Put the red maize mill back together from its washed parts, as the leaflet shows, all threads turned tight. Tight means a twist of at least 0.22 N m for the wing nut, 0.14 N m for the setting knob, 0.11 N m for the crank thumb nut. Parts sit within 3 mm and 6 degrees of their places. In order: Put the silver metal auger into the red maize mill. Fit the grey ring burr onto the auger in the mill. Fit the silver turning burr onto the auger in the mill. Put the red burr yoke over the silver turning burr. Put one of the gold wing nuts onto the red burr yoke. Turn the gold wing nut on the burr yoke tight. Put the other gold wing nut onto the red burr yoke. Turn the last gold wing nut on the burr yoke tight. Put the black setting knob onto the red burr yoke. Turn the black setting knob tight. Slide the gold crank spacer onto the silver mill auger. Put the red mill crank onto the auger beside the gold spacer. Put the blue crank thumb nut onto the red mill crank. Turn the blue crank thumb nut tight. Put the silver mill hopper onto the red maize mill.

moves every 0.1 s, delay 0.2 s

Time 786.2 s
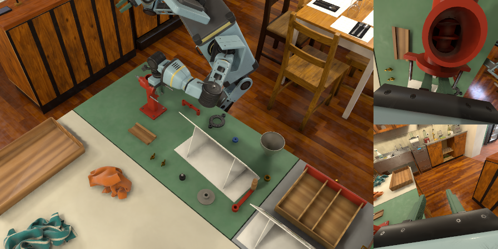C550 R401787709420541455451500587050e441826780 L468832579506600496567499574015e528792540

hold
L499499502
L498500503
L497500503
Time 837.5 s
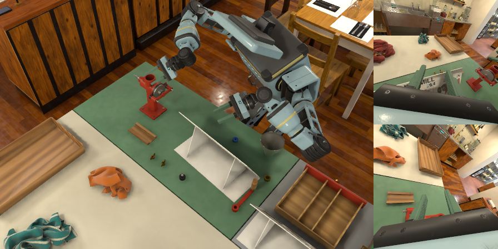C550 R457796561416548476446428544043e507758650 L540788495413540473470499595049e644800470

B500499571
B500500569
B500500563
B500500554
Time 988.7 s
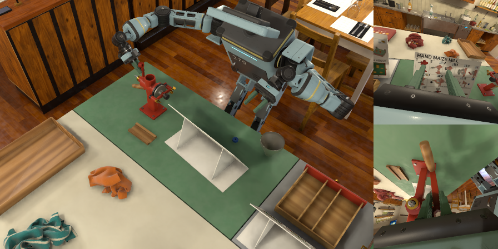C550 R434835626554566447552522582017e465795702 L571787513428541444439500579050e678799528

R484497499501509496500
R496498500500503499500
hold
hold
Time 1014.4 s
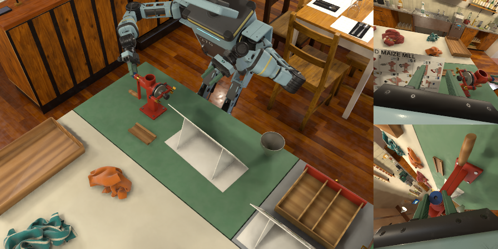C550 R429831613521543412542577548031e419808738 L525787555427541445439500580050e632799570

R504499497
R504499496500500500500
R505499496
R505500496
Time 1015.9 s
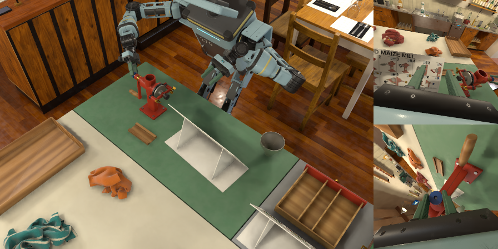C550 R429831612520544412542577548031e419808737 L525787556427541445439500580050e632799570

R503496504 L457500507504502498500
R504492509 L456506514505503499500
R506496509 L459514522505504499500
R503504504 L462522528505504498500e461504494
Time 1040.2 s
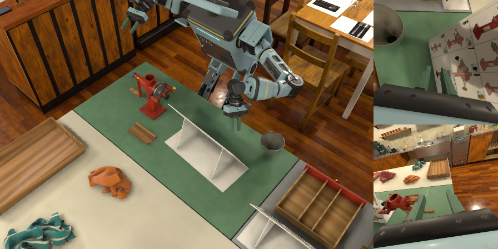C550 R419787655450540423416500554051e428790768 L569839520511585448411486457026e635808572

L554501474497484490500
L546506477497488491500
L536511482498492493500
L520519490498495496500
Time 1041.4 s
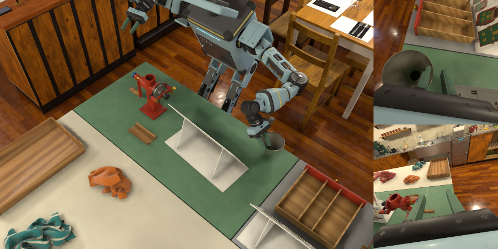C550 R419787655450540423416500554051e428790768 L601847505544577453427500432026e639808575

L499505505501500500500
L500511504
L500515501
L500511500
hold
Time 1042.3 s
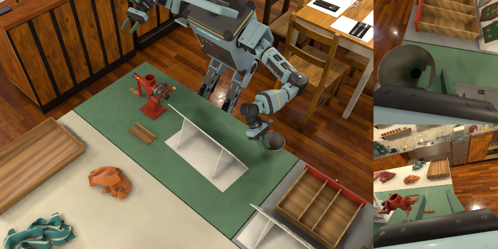C550 R419787655450540423416500554051e428790768 L600853506544577453427500432025e640809575

hold
hold
hold
hold
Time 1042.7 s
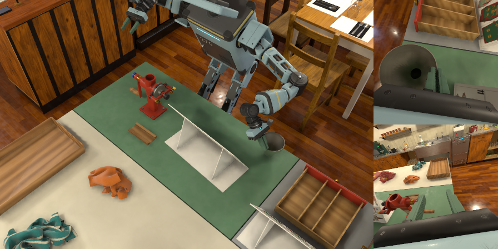C550 R419787655450540423416500554051e428790768 L600852506544577453427500432005e640809575

hold
L498487501502502501500
L493475503505505503500
L480473510510511507500
L465479518515517511500e497492497
L456483522516521513500
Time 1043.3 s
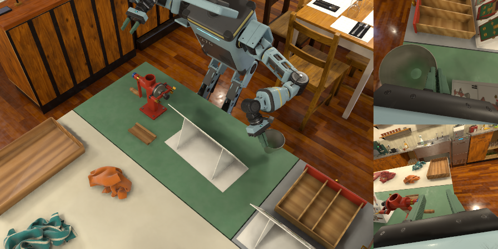C550 R419787655450540423416500554051e428790768 L596845508535583456421501439005e640807575

L451485524515524514500
L448486525513527514500
L448484525511528515500
L449481525509529514500
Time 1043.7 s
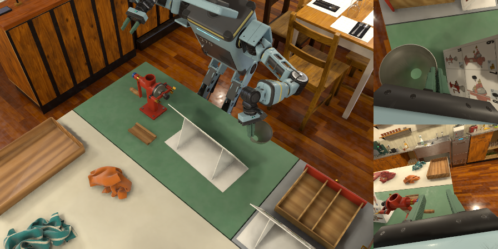C550 R419787655450540423416500554051e428791767 L575838518503595470405494470005e637805573

L450478524506529514500
L451475523502529514500
L452473522500529513500
L453470522498529512500e479500491
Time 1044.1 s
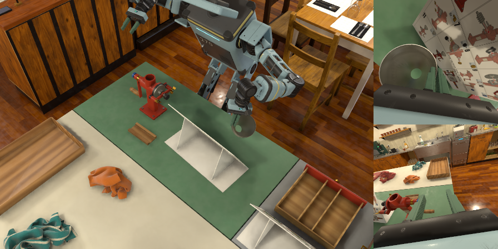C550 R419787655450540423416500554051e428791767 L553829528473595484404474511005e631806570

L454468521495529512500
L456467521493528511500
L456467522492527510500
L457467524490525510500
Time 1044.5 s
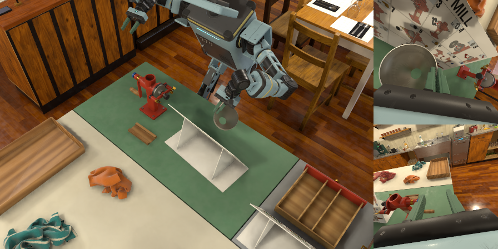C550 R419787655450540423416500554051e428790768 L533815538452588496424461553005e620806566

L458468526489524509500
L458470530488524507500
L459472533487523506500
L461475537486522506500
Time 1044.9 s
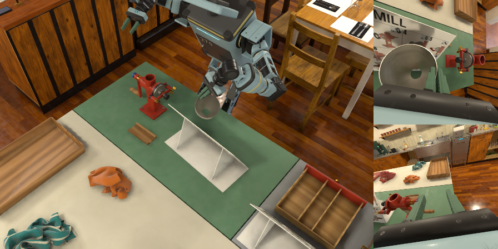C550 R419787655450540423416500554051e428790768 L514801549441581503456464582005e604805562

L463477541486521505500
L465479544486519504500
L467482546487518503500
L469484546488516503500
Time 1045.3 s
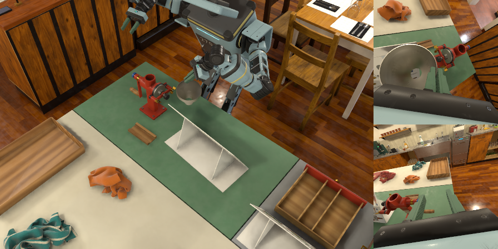C550 R419787655450540423416500554051e428790768 L497791567437577506487482597005e588800562

L471486543489514502500
L477488535491511501500
L483491527494508501500
L491495514
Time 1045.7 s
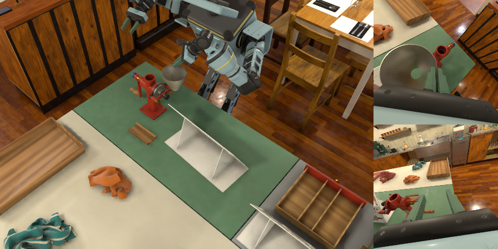C550 R418787655450540423416500554051e428790768 L484785585437577507509498600005e573794564

hold
L501500500500500500500
L501500500
L498500501
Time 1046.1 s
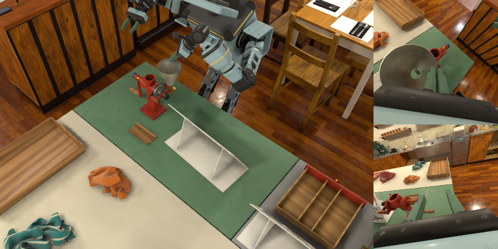C550 R419787655450540423416500554051e428790768 L482784589436577508512500599005e570793565

L487501508
L473502516
L461502523500500500500
L455503527501500499500
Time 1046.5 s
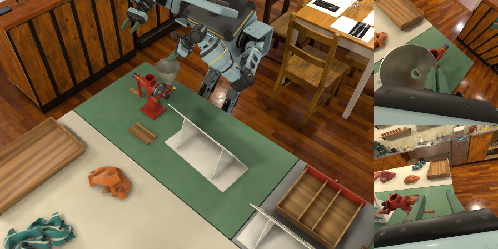C550 R419787655450540423416500554051e428790768 L476784592437577508513500599005e565792567

L457504527
L464505523
L476509515
L487511508
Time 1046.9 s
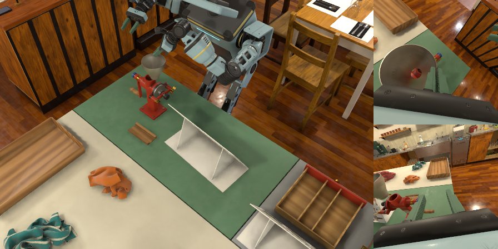C550 R418787655450540423416500554051e428790768 L458786603438578509513499599005e549789575

L495507503
L499502501500500500500
hold
hold
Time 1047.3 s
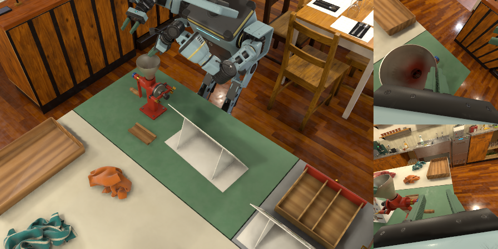C550 R419787655450540423416500554051e428790768 L454789606437578509513499599005e547790577

hold
L500500499500500500500
L500501499
L500503500
L500505500
L500505500
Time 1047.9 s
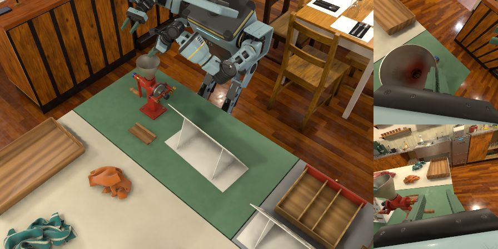C550 R419787655450540423416500554051e428790768 L454790606438578509513499599005e547791577

L500505500
L501506500
L501506500
L500505500
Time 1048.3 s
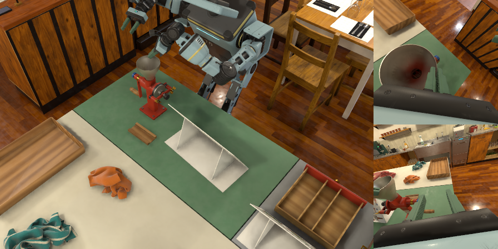C550 R419787655450540423416500554051e428790768 L454793605437578509513499599005e548792576

L500505500
L500505500
L500506500
L500506500
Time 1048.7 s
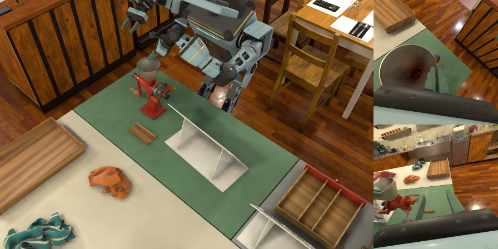C550 R419787655450540423416500554051e428790768 L454795605438578509513499599005e548794576

L500500500
hold
hold
hold
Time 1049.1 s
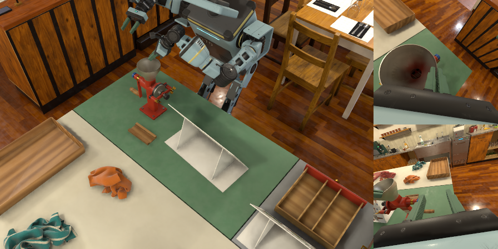C550 R419787655450540423416500554051e428790768 L454796606437578509513499599005e548794576

hold
hold
L500500500500500500520
hold
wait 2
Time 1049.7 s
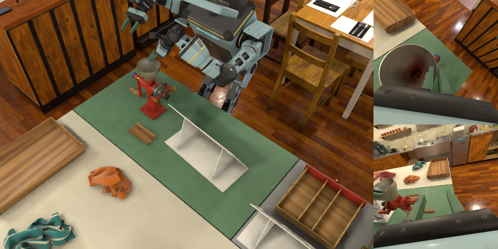C550 R419787655450540423416500554051e428790768 L454796606437577509513499599025e548794576

hold
L502491499501499500500
L504479498501498500500
L512473492502493501500
L521474484503487502500
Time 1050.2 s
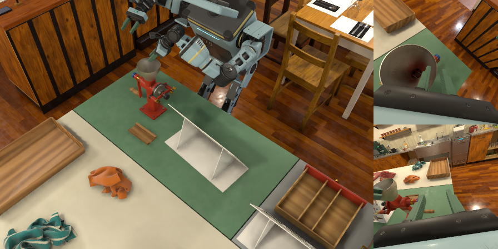C550 R419787655450540423416500554051e428790768 L455793605437577509512498599025e548792576

L531478474504482504500
L537483469505478505500
L540488466505477505500
L541491465503477506525
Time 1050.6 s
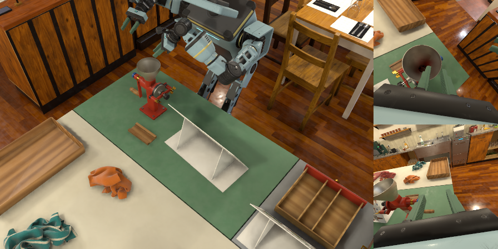C550 R419787655450540423416500554051e428790768 L465782597433574498490493599025e559789570

L543494465501478507500
L544496465499480507500
L544499464496483507500
L545500464493486508500
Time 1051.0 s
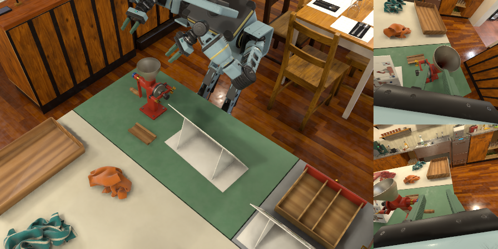C550 R419787655450540423416500554051e428790768 L484778582429567477458487590049e577790564

L546503466491489507500
L546506469490492507500
L543512474489494506500
L540516480489496504500
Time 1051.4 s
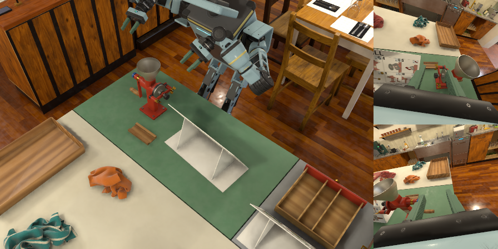C550 R419787655450540423416500554051e428790768 L504779566429555456442490581050e601797562

L533516486491499503500
L526515490493500502500
L516510495496500501500
hold
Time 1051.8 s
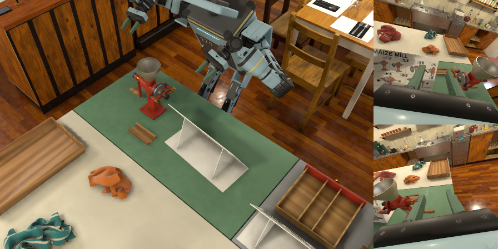C550 R419787655450540423416500554051e428790768 L521785558428543446439498580050e625803567

hold
hold
L500500499
hold
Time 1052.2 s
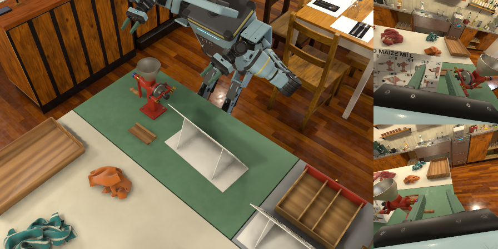C550 R418787655450540423416500554051e428790768 L523787558427541445440500580050e627803568

hold
hold
hold
hold
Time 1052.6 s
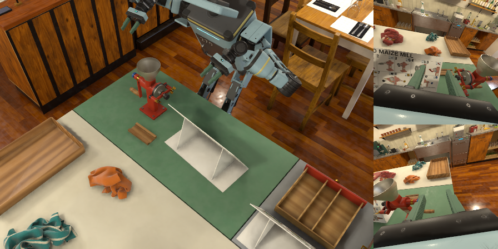C550 R419787655450540423416500554051e428790768 L524787558427541445440500580050e627803568

hold
hold
hold
hold
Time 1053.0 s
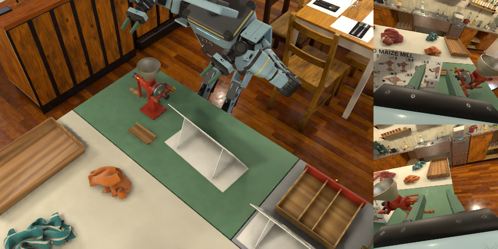C550 R419787655450540423416500554051e428790768 L524787558427541445439500580050e627803568

hold
hold
hold
hold
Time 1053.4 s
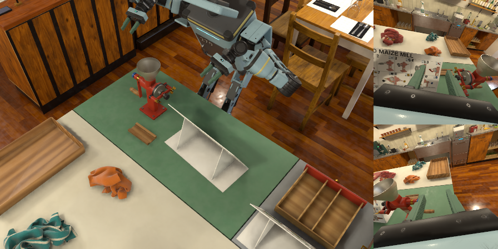C550 R419787655450540423416500554051e428790768 L523787558427541445439500580050e627803568

done
